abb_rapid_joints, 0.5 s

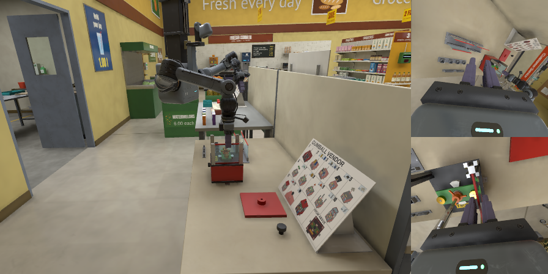R joints 116 52 -132 90 -69 16 -80, 516 -409 216, 0 0 -100, 43 -90 0, 16. L joints 127 71 -98 138 -65 15 27, 405 192 416, 37 -43 -82, 53 -63 57, 20. Torso joints 423. Base. Camera 895 -1457 631, -41 85 -32, 90 43 -3
T_ROB_R: MoveAbsJ [116.1,51.8,-131.6,89.9,-69.4,16.0,-80.2], vmax, fine, tool0;
T_ROB_R: g_MoveTo 16.4;
T_ROB_L: MoveAbsJ [127.1,71.0,-98.2,137.9,-65.3,15.4,27.2], vmax, fine, tool0;
T_ROB_L: g_MoveTo 20.4;
Set_torso [422.6];
Set_base [0.0,0.0,0.0];

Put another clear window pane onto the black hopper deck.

T_ROB_R: MoveAbsJ [121.3,51.1,-128.5,91.4,-76.3,18.9,-75.4], vmax, fine, tool0;
Set_base [-0.1,0.0,0.0];
